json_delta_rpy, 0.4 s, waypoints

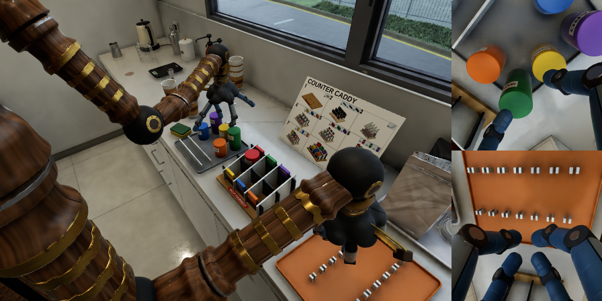R 549 -331 1056, 25 2 -97, -68 71 -16, 25, tips 0 -23 179, 22 0 178, 0 22 178, -23 0 178. L 637 345 1004, 0 -1 -100, 1 100 -1, 63, tips 0 42 179, 146 0 157, 0 -41 179, -146 0 158. Base. Camera 174 -486 1641, 36 67 -65, 84 -54 -9

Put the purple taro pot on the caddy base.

{"right": {"position": {"x": 0.0, "y": 0.9, "z": 0.2}, "thumb": {"thumb_x": 0.0, "thumb_y": -0.1, "thumb_z": -0.4}, "index": {"index_x": 0.1, "index_y": 0.1, "index_z": 0.0}, "middle": {"middle_x": -0.1, "middle_y": 0.5, "middle_z": -0.1}, "ring": {"ring_x": 0.1, "ring_y": 0.0, "ring_z": 0.0}}, "left": {"position": {"x": 13.6, "y": 122.5, "z": -8.9}, "rotation": {"roll": 0.5, "pitch": -0.4, "yaw": 0.2}, "thumb": {"thumb_x": 0.0, "thumb_y": 0.1, "thumb_z": 0.0}, "index": {"index_x": 0.1, "index_y": 0.0, "index_z": -0.1}, "middle": {"middle_x": 0.0, "middle_y": -0.1, "middle_z": -0.1}, "ring": {"ring_x": 0.5, "ring_y": 0.0, "ring_z": 0.3}}, "base": {"forward": 0.1, "left": 0.1, "turn_left": 0.0}}
